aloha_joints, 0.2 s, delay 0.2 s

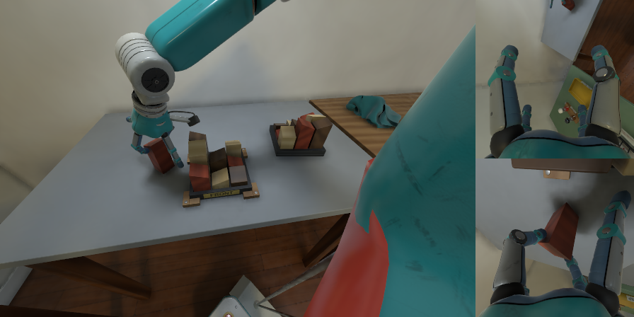R joints 73 40 -94 92 53 -53 -17, 526 -147 91, 40 8 -91, -19 98 0, 39, tips 0 -26 124, 92 0 112, 0 26 123, -95 0 110. L joints -13 42 62 139 -73 94 -132, 264 404 393, 65 -55 -52, -75 -55 -36, 126, tips 0 73 123, 73 0 123, 0 -73 123, -73 0 123. Torso joints 512. Base. Head -46 43. Camera 134 -59 351, 51 -52 -68, -72 -70 0
[-0.225, 0.735, 1.082, 2.434, -1.275, 1.648, -2.303, 1.00, 0.000, 0.073, 0.123, 0.073, 0.000, 0.123, 0.000, -0.073, 0.123, -0.073, 0.000, 0.123, 1.267, 0.690, -1.648, 1.606, 0.917, -0.932, -0.292, 0.31, 0.000, -0.026, 0.124, 0.092, 0.000, 0.112, 0.000, 0.026, 0.123, -0.095, 0.000, 0.110, 0.512, 0.000, 0.000, 0.000, -0.799, 0.749]

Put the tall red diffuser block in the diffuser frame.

[-0.226, 0.735, 1.083, 2.434, -1.275, 1.648, -2.304, 1.00, 0.000, 0.073, 0.123, 0.073, 0.000, 0.123, 0.000, -0.073, 0.123, -0.073, 0.000, 0.123, 1.273, 0.696, -1.645, 1.613, 0.925, -0.937, -0.296, 0.17, 0.000, -0.004, 0.113, 0.087, 0.000, 0.116, 0.000, -0.005, 0.107, -0.087, 0.000, 0.115, 0.512, 0.000, 0.000, 0.000, -0.799, 0.749]
